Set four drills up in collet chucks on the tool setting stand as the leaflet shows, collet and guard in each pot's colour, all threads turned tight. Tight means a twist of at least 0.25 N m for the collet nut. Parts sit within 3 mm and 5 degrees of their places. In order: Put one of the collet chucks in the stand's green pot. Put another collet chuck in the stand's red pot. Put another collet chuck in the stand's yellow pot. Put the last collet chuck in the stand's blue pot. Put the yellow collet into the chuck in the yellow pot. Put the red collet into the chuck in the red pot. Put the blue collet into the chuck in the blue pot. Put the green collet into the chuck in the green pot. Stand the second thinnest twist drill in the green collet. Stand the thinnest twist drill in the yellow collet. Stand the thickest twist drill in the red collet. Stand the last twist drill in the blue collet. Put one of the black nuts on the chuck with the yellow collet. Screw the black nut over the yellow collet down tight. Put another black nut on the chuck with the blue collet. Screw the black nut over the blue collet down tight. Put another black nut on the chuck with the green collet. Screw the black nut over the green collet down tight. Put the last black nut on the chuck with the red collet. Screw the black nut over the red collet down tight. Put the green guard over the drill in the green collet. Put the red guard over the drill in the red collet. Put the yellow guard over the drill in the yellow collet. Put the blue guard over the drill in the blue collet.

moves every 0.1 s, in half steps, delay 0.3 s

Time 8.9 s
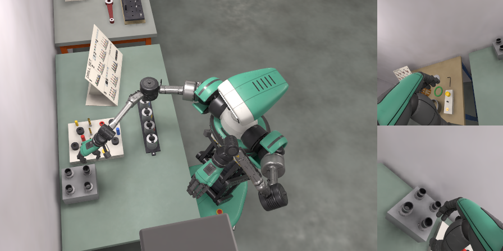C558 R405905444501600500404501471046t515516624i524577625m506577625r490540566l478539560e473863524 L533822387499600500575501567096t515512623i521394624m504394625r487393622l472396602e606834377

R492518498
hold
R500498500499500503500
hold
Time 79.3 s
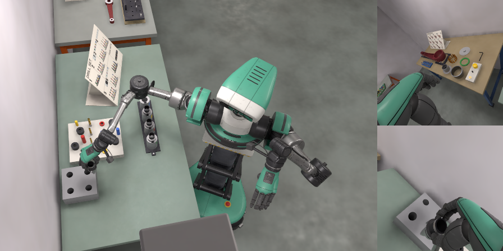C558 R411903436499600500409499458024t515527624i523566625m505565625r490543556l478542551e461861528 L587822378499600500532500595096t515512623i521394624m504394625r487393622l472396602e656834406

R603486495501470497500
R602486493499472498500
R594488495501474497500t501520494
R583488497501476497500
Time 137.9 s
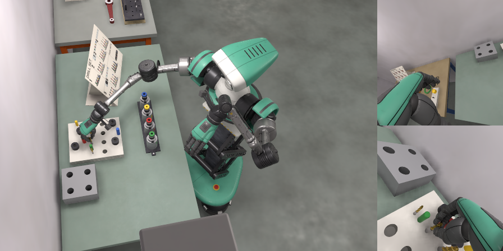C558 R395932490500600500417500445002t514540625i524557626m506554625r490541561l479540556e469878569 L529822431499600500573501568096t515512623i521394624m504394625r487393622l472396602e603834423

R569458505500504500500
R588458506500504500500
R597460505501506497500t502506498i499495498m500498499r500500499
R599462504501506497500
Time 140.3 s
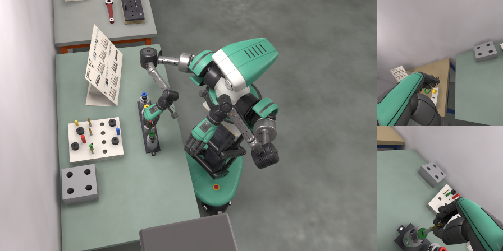C558 R479899495500600500408500460001t515540625i524557626m507554625r490541560l478540555e469869583 L529822432499600500573501568096t515512623i521394624m504394625r487393622l472396602e603834423

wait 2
R498504501
R497510502
R497510502
R498508501
R500508500
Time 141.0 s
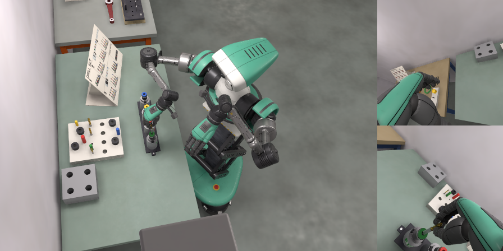C558 R478900495500600500409500460001t515540625i524557626m507554625r490541560l478540555e469869583 L529822431499600500573501568096t515512623i521394624m504394625r487393622l472396602e603834423

R502508499
R502508499
R500508500
hold
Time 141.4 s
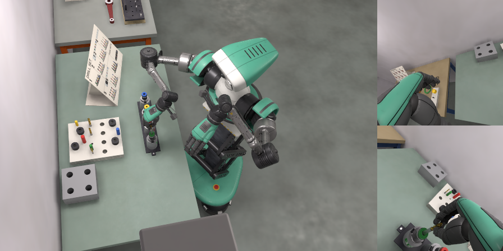C558 R478902495500600500408500460001t515540625i524557626m507554625r490541560l478540555e469870584 L529822432499600500573501568096t515512623i521394624m504394625r487393622l472396602e603834423

hold
hold
R502506503
R503512505
R503518505t500505499
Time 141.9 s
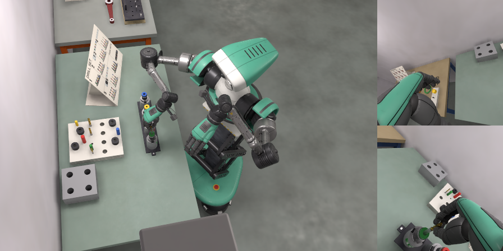C558 R478904495500600500408500460001t515540625i524557626m507554625r490541560l478540555e470871584 L529822432499600500573501568096t515512623i521394624m504394625r487393622l472396602e603834423

R502522503
R501524502
R500524500
R500520500
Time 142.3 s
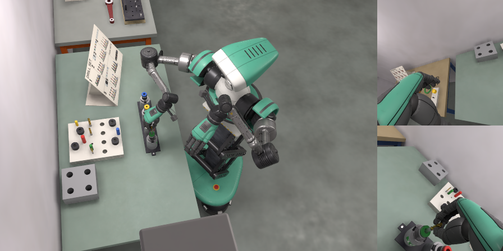C558 R478907496500600500409500460001t515539625i524557626m507554625r490541560l478540555e470871585 L529822432499600500573501568096t515512623i521394624m504394625r487393622l472396602e603834423

R500516500
R500508500
hold
hold
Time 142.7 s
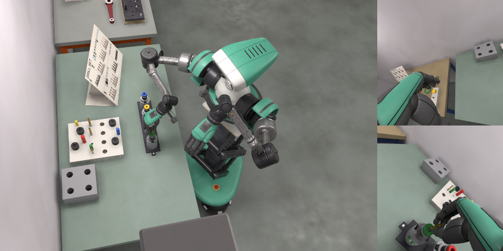C558 R479912496500600500408500460001t515539625i524557626m507554625r490541560l478540555e470873586 L529822432499600500573501568096t515512623i521394624m504394625r487393622l472396602e603834423

hold
Rt500503499i500498499m500499500
Rt500501500i500500501m500500501
Rt500499500i500501500m500501500
Rt500498500i500502500m500502500
Rt500498499i500502499m500503499
Rt500497500i500503500m500504500
Rt500491500i499508500m500509500r500500502l500500502
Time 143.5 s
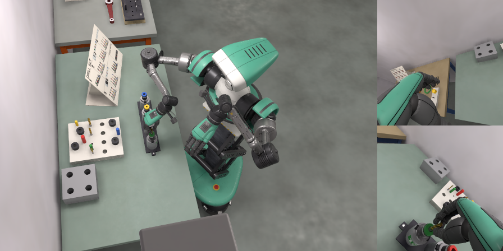C558 R478912496500600500408500460003t515538625i524558626m506554626r490541560l478540555e470874586 L529822432499600500573501568096t515512623i521394624m504394625r487393622l472396602e603834423

Rt500493500i500506500l500499503
Ri500502499m500505500l501499503
Ri500499500r500500502l501499503
hold
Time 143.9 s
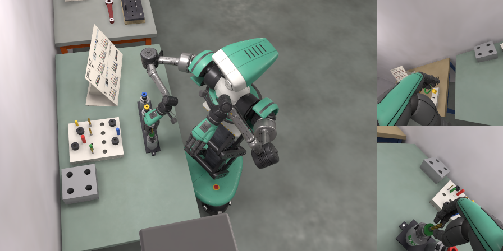C558 R478913496500600500408500460011t515534625i524562626m506559625r490541560l478540555e470874586 L529822432499600500573501568096t515512623i521394624m504394625r487393622l472396602e603834423

Rr500500502
R500488500r500500502
R500464500
R495448498t500501500i500499500m500499501r500499501
R485446497r500499501
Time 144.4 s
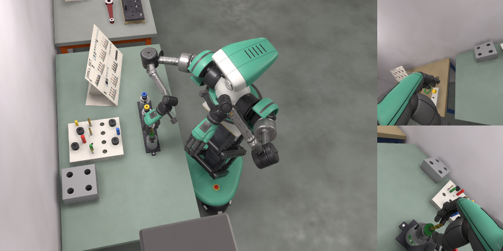C558 R478912496500600500408500460020t515530625i524564626m506564625r490541564l479539559e470874586 L529822432499600500573501568096t515512623i521394624m504394625r487393622l472396602e603834423

R463460491500496500500m500499500
R430484482500494500500
R407506477500494500500
R399522476500494500500
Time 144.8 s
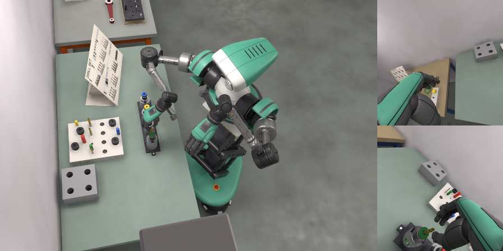C558 R477903496500600500409500460018t515530625i524563626m506563626r490541565l479539560e470870585 L529822432499600500573501568096t515512623i521394624m504394625r487393622l472396602e603834423

R399532476501494502500
R399536476499494503500
R401538475498494501500
R402540477498494501500e496506477
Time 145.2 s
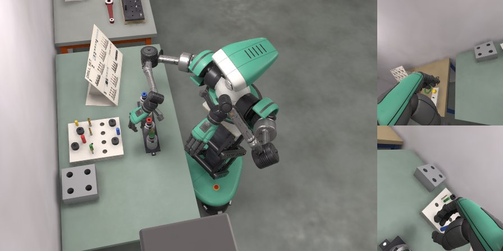C558 R459903491501600500410501455018t515531625i524563626m506563625r490540566l479539560e470870586 L529822432499600500573501568096t515512623i521394624m504394625r487393622l472396602e603834423

R402542477499494503500
R401540475499494503500
R401542475498494501500
R401542475498494501500
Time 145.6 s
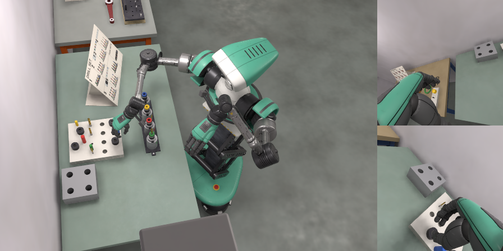C558 R437911485501600501413501451018t515531625i524563626m506563625r490540566l479539560e469872582 L529822432499600500573501568096t515512623i521394624m504394625r487393622l472396602e603834423

R407540477499496503500
R415536479497496504500
R428530483497496504500
R448522486499496503500
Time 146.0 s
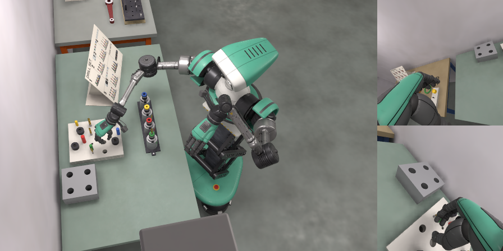C558 R415920480502600501415502447018t515531625i524563626m506563625r490540566l479539560e469875572 L529822432499600500573501568096t515512623i521394624m504394625r487393622l472396602e603834423

R470512492
R486506496
hold
hold
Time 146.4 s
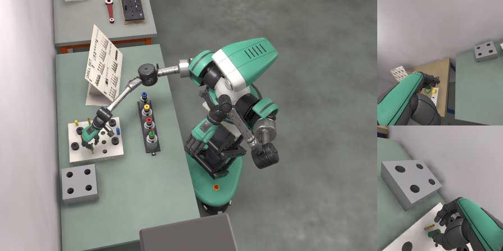C558 R400926476501600500417501445018t515531625i524563626m506563625r490540566l479539560e470876558 L529822431499600500573501568096t515512623i521394624m504394625r487393622l472396602e603834423

hold
R502514499
R502528499
R503536501
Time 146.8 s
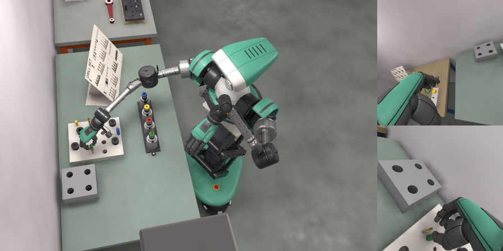C558 R398927475500600500417500444018t515531625i524563626m506563625r490540566l479539560e470877556 L529822432499600500573501568096t515512623i521394624m504394625r487393622l472396602e603834423

R503534501
R500528500
R500522500
R500512500
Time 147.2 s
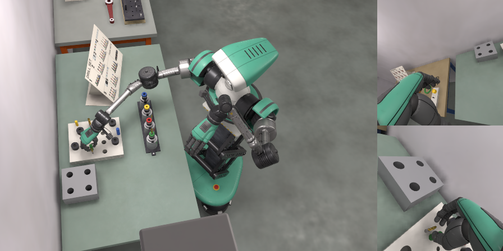C558 R398932475500600500417500445018t515531625i524563626m506563625r490540566l479539560e471878556 L529822431499600500573501568096t515512623i521394624m504394625r487393622l472396602e603834423

hold
hold
Rt500504500i500496500m500497500
Rt500506500i500494500m500495500
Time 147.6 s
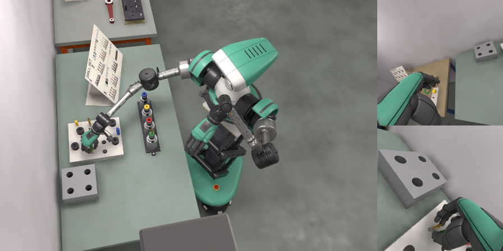C558 R398937475500600500417500445018t515531625i524563626m506563625r490540566l479539560e471880555 L529822432499600500573501568096t515512623i521394624m504394625r487393622l472396602e603834423

Ri500494500m500495500
Rt500506500i500494500m500495500
Rt500505500i500494500m500495500
Rt500505500i500494500m500495500
Rt500502500m500495500
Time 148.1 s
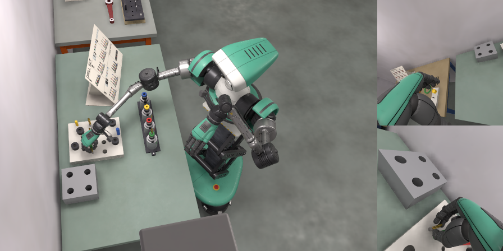C558 R398937475500600500417500445008t515535625i524558626m506558625r490540566l479539560e471880555 L529822432499600500573501568096t515512623i521394624m504394625r487393622l472396602e603834423

Rt501506498i499497498m500499499
Rt501507497r500500497l500500498
hold
Rt500505498m499498498l500500497
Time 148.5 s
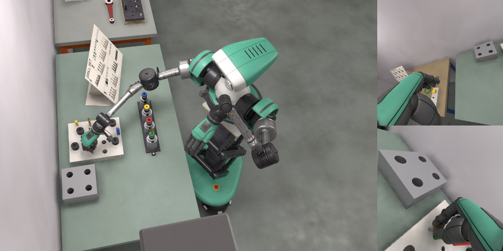C558 R398937475500600500417500445000t515538625i524553626m507554626r490540566l479539560e471880555 L529822432499600500573501568096t515512623i521394624m504394625r487393622l472396602e603834423

Rt500504499m499497498r500501498
hold
R502496499m500498500r499501498l500501498
R500484500
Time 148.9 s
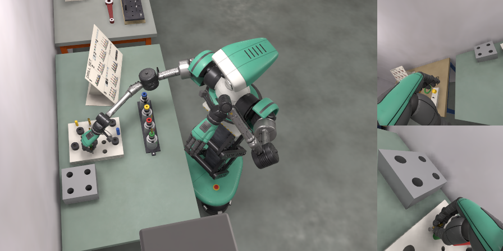C558 R398937475500600500417500445000t515541624i524553625m506555625r490540563l479539557e471880555 L529822431499600500573501568096t515512623i521394624m504394625r487393622l472396602e603834423

R500470500
R500462500
R501460502
R501454502
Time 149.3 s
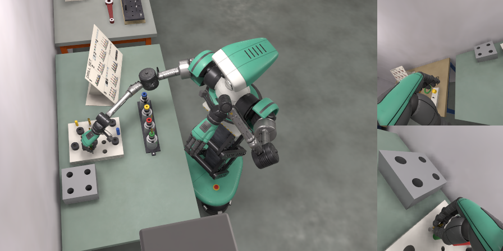C558 R398936475500600500417500445000t515540624i524553625m506555625r490541561l478540555e471880556 L529822431499600500573501568096t515512623i521394624m504394625r487393622l472396602e603834423

R500444500
R500428500
R500416500
R500418500
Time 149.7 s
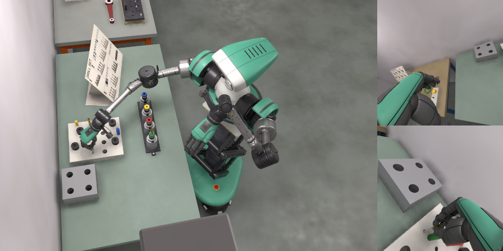C558 R398927475500600500417500445000t515541624i524553625m506555626r490541561l478540555e470877557 L529822432499600500573501568096t515512623i521394624m504394625r487393622l472396602e603834423

R500430500
R500446500
R500462500
R500480500
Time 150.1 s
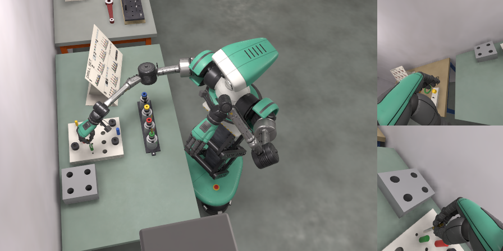C558 R398910475500600500417500445000t515541624i524553625m506555626r490541561l478540555e469870557 L529822432499600500573501568096t515512623i521394624m504394625r487393622l472396602e603834423

hold
hold
R502498499 B500499500
B497495500
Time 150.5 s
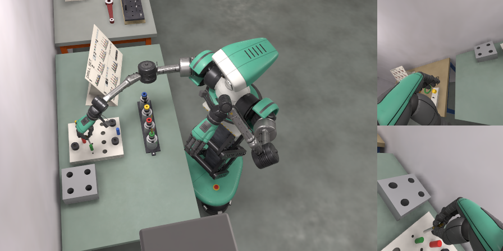C558 R398902475500600500417500445000t515541624i524553625m506555626r490541561l478540555e469866556 L529822432499600500573501568096t515512623i521394624m504394625r487393622l472396602e603834423

B492487500
B488479500
R498498513 B484471499
B480466499
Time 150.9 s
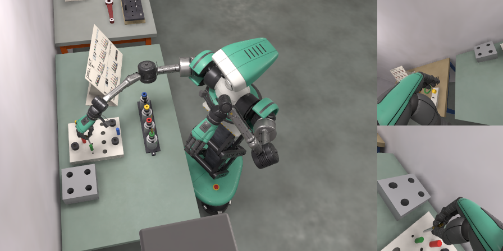C558 R398902475500600500417500445000t515541624i524553625m506555626r490541561l478540555e469866557 L529823432499600501573500568096t515512623i521394624m504394625r487393622l472396602e603834424

B478463499
B478462499
B480463499
B482468499
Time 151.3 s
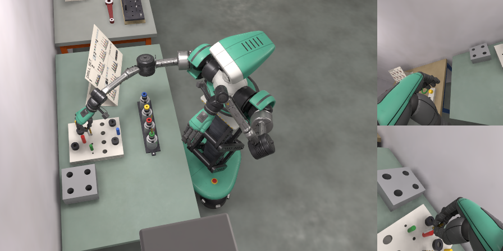C558 R395902490500600500417500445000t515541624i524553625m506555626r490541561l478540555e466866571 L526822446499600501574500568096t515512623i521394624m504394625r487393622l472396602e600834437

B485474499
B489482500
B495491500
hold
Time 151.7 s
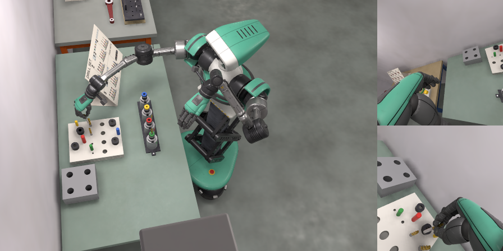C558 R391902508500600500417500445000t515541624i524553625m506555626r490541561l478540555e462866588 L521822464499600500574501568096t515512623i521394624m504394625r487393622l472396602e595834455

hold
hold
hold
hold
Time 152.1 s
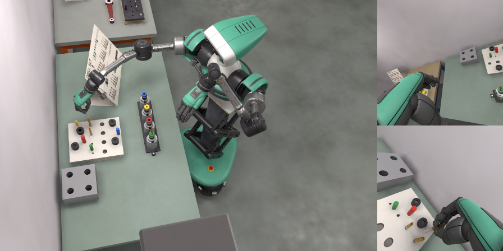C558 R389902514500600500416500445000t515541624i524553625m506555626r490541561l478540555e461866594 L520822470499600500574501567096t515512623i521394624m504394625r487393622l472396602e594834460

hold
hold
hold
R518490504500496500500
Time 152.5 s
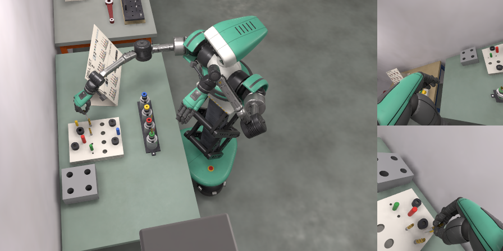C558 R389902514500600500416500445000t515541624i524553625m506555626r490541561l478540555e461866594 L520822469499600500574501567096t515512623i521394624m504394625r487393622l472396602e594834460

R537480513500492500500
R562480525500488500500
R583488529500484500500
R596494531499482498500
